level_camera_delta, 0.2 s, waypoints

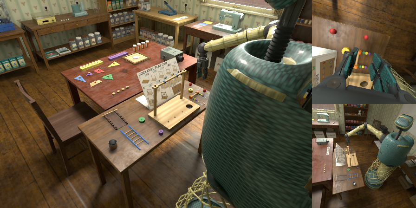R 384 809 1402, 9 99 -11, 64 -14 -75, 41. Base. Camera 977, 0 62 79, 100 0 0

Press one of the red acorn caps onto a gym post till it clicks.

R531542515502501501500 B500500500
